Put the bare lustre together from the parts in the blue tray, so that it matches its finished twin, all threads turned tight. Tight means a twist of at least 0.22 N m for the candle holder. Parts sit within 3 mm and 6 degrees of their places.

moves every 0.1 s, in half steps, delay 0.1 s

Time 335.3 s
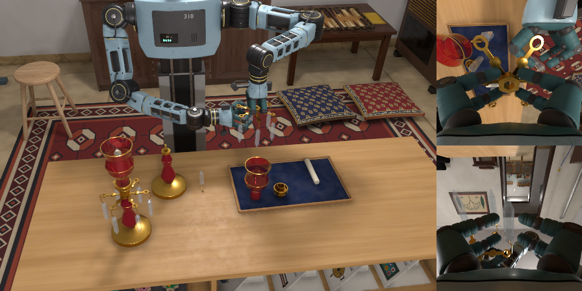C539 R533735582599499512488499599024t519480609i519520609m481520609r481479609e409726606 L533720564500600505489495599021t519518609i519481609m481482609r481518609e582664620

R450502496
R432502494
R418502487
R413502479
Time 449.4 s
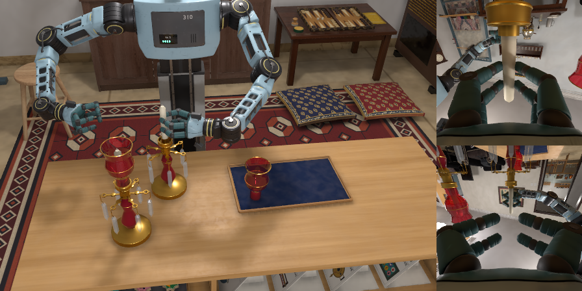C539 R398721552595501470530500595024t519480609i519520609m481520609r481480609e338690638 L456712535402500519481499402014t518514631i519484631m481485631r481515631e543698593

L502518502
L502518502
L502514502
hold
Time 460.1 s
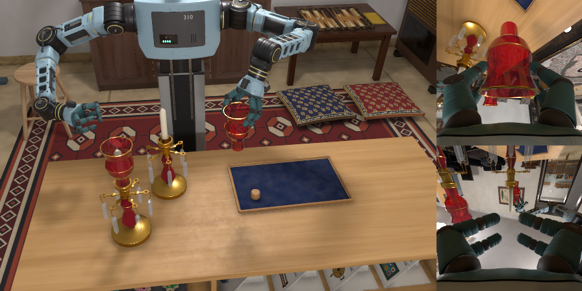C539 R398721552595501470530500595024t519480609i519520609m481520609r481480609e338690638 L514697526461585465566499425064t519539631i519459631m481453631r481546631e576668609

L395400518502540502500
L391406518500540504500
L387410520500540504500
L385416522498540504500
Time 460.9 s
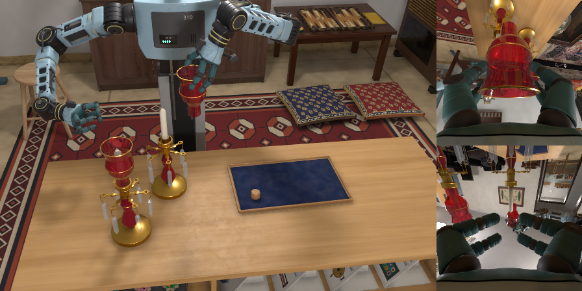C539 R398721552595501470530500595024t519480609i519520609m481520609r481480609e338690638 L478668532448584486529502404064t519540631i519459631m481453631r481546631e554656590

L385466522496534508500
L409492519496528508500
L439512514498520508500
L470518509498512506500
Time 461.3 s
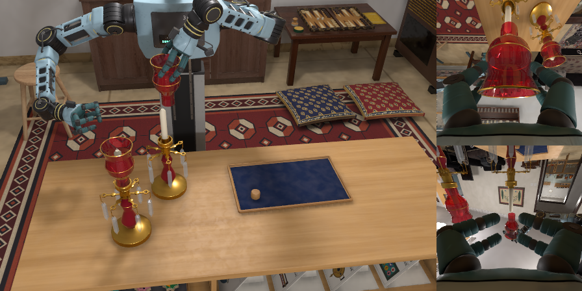C539 R398721552595501470530500595024t519480609i519520609m481520609r481480609e338690638 L459661535443582495509501400064t519540631i519459631m481453631r481546631e540652585

hold
hold
hold
hold
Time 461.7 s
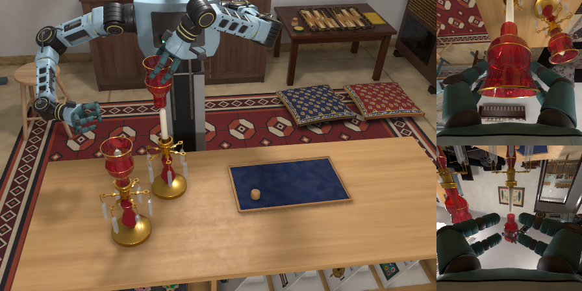C539 R398721552595501470530500595024t519480609i519520609m481520609r481480609e338690638 L455663536441581498504500400064t519540631i519459631m481453631r481546631e538654584

hold
hold
L506500504
hold
hold
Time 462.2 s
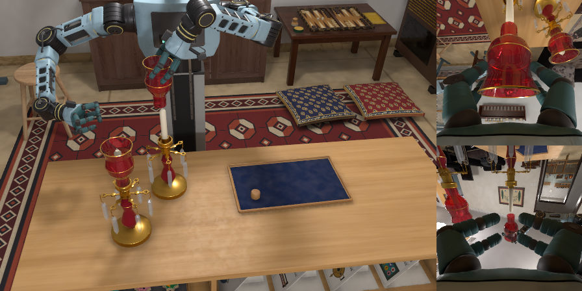C539 R398721552595501470530500595024t519480609i519520609m481520609r481480609e338690638 L455663536441581498504500400064t519540631i519459631m481453631r481546631e538654584

hold
hold
L502506502500500494500
L502510502498500490500
L500520504498500490500
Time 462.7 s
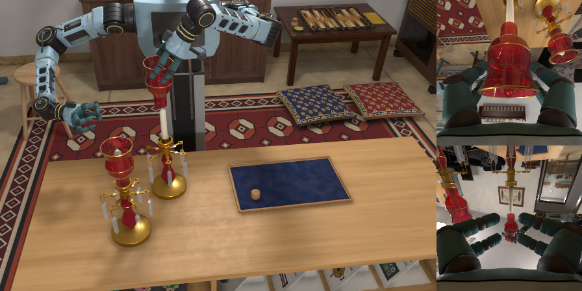C539 R398721552595501470530500595024t519480609i519520609m481520609r481480609e338690638 L455664536442582498504500400064t519540631i519459631m481453631r481546631e539654584

L498528504498500492500
L498544504500500494500
L498556504500500494500
L496570502500500492500
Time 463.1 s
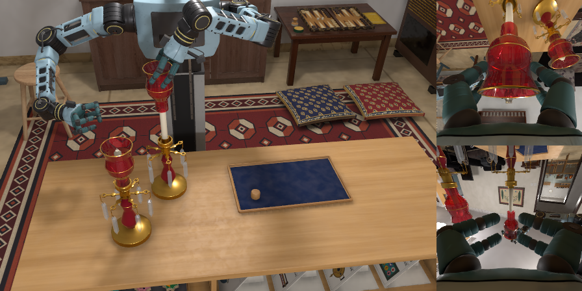C539 R398721552595501470530500595024t519480609i519520609m481520609r481480609e338690638 L455669536446584497504499400064t519539631i519459631m481453631r481546631e538654584

L494580504500500492500
L492586504500500490500
L492586504500500492500
L494582504500500492500
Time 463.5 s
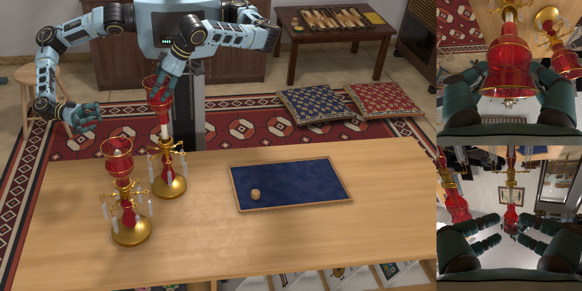C539 R398721552595501470530500595024t519480609i519520609m481520609r481480609e338690638 L454681536450587498504500400064t519539631i519459631m481453631r481546631e538658583

L496572504500500492500
L498558504
L498542504
L500526502
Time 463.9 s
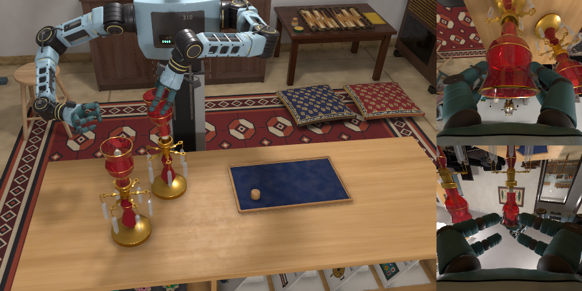C539 R398721552595501470530500595024t519480609i519520609m481520609r481480609e338690638 L452693536454589498504500400064t519539631i519459631m481453631r481546631e537663583

hold
hold
hold
hold
L502502502500500498500
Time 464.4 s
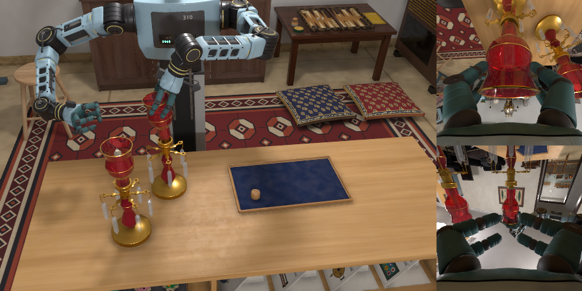C539 R398721552595501470530500595024t519480609i519520609m481520609r481480609e338690638 L452695536454589498504500400064t519539631i519459631m481453631r481546631e537664583

L500506502
L500512502
L502514502500500498500
L504516502
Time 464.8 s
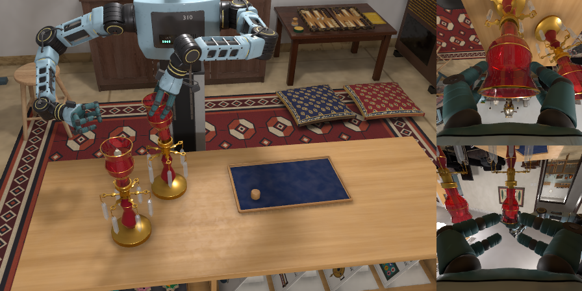C539 R398721552595501470530500595024t519480609i519520609m481520609r481480609e338690638 L452696535455589498504500400064t519539631i519459631m481453631r481546631e537664582

L504514502
L502514504
L500510504
L498506504
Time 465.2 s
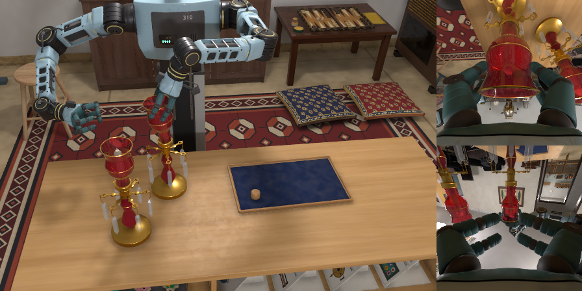C539 R398721552595501470530500595024t519480609i519520609m481520609r481480609e338690638 L452698535455589498504500400064t519539631i519459631m481453631r481546631e537665582

L496502502
L498502502498500502500
L504504502498500504500
L510506504498500508500
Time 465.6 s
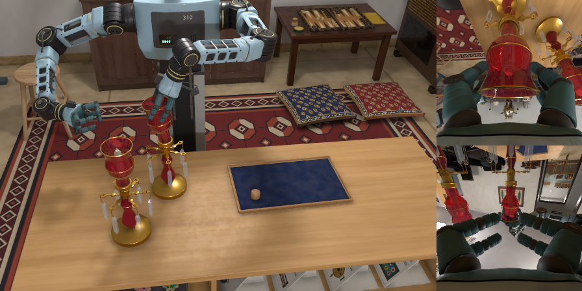C539 R398721552595501470530500595024t519480609i519520609m481520609r481480609e338690638 L451699535455589498504500400064t519540631i519459631m481453631r481546631e536665582

L514508504500500510500
L516508505500500512500
L516510503500500512500
L516510503500500510500
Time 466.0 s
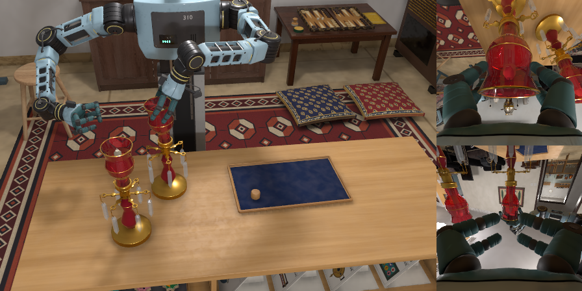C539 R398721552595501470530500595024t519480609i519520609m481520609r481480609e338690638 L453700536451587497504499400064t519540631i519459631m481453631r481546631e539667583

L516510503500500510500
L514510502500500508500
L510510502
hold
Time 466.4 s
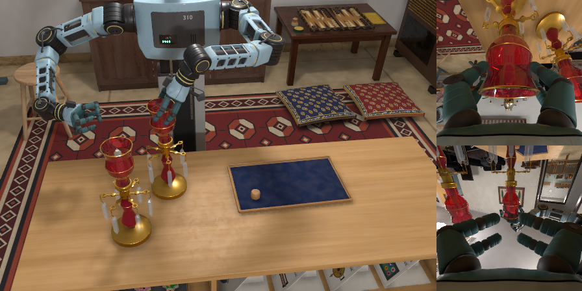C539 R398721552595501470530500595024t519480609i519520609m481520609r481480609e338690638 L455701536446584497504499400064t519539631i519459631m481453631r481546631e543670584

hold
L502500502
hold
hold
hold
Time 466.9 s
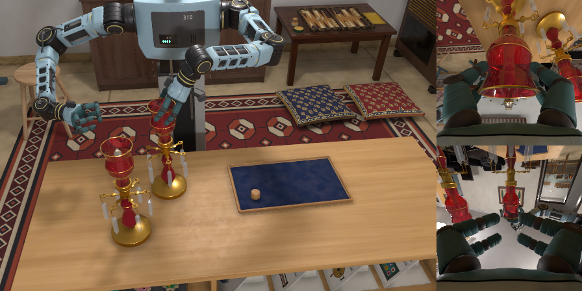C539 R398721552595501470530500595024t519480609i519520609m481520609r481480609e338690638 L455701536446584497504499400064t518539631i519459631m481453631r481546631e544670585

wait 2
L502502504t500490500i500514499m500513501r500489501
Lt500498500i500503500m500503500r500497500
Lt500502500i500498500m500498500r500501500
L502502502t500503500i500496500m500497500r500503500
Lt500508500i500493500m500494500r500506500
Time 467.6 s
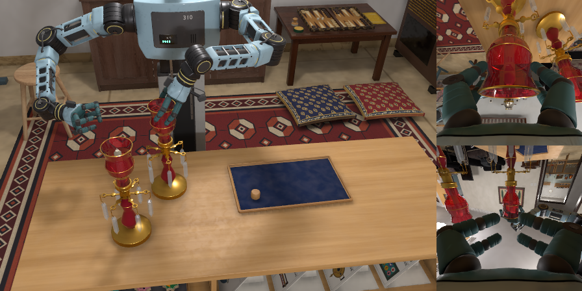C539 R398721552595501470530500595024t519480609i519520609m481520609r481480609e338690638 L455701536446584497504499400068t518541631i519457631m481450631r481548631e544670585

Lt500519500i500484500m500485500r500516500
Lt500515500i500486500m500485500r500517499
Li500491500m500494500r500507500
Lt500501500m500503500r500497500
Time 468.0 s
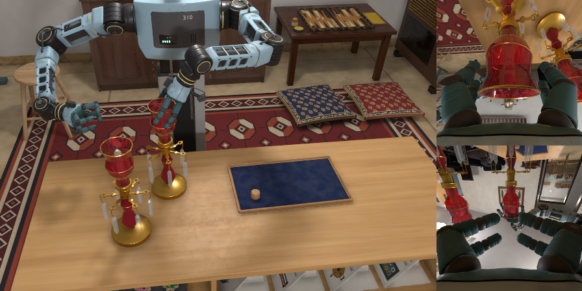C539 R398721552595501470530500595024t519480609i519520609m481520609r481480609e338690638 L455702536446584497504499400098t518558631i519444631m481436631r481564631e544670585

Lm500506500
L504496502
L512484504
L524466505
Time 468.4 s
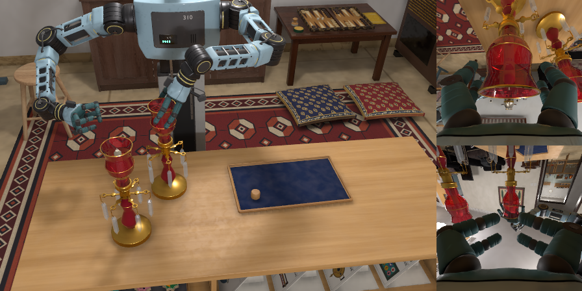C539 R398721552595501470530500595024t519480609i519520609m481520609r481480609e338690638 L455701536446584497504499400100t518558631i519442631m481442631r481559631e544670585

L540446505
L558430506
L576424507
L588428507
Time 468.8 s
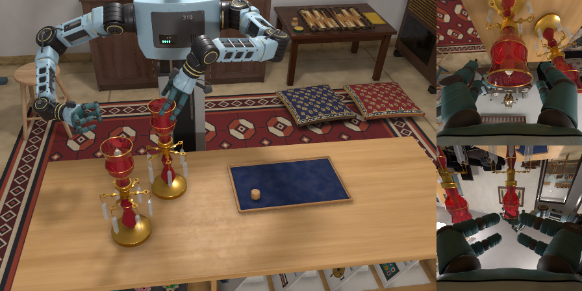C539 R398721552595501470530500595024t519480609i519520609m481520609r481480609e338690638 L462693536446584497504499400100t518558631i519442631m481442631r481558631e547667586

L596438507
L592450507
L576460507
L556472504
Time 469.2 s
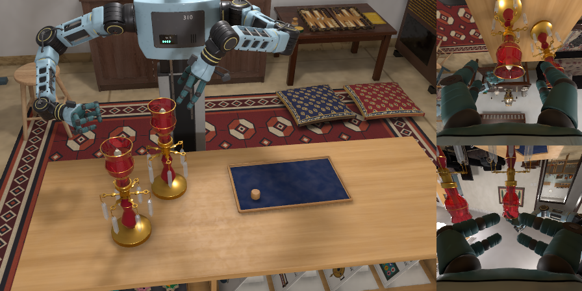C539 R398721552595501470530500595024t519480609i519520609m481520609r481480609e338690638 L476683537446584497504499400100t518558631i519442631m481442631r481558631e555664590

L532484503
L516494503
hold
hold
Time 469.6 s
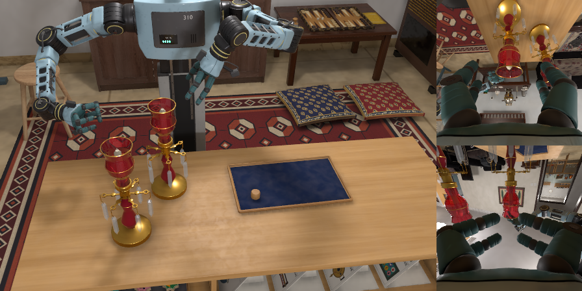C539 R398721552595501470530500595024t519480609i519520609m481520609r481480609e338690638 L481680537446584497504499400100t518558631i519442631m481442631r481558631e558663592

hold
hold
hold
hold
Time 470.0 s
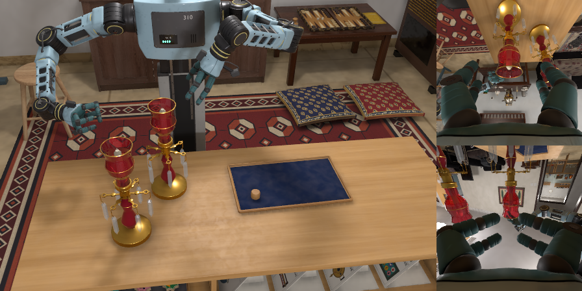C539 R398721552595501470530500595024t519480609i519520609m481520609r481480609e338690638 L481680537446584497504499400100t518558631i519442631m481442631r481558631e558663592

hold
hold
